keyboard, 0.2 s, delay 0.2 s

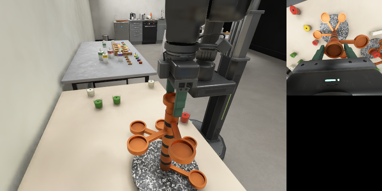R 79 209 311, 0 100 0, 10 0 -100, 65. Camera 502, 0 51 86, 100 0 0

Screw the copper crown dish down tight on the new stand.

> q1
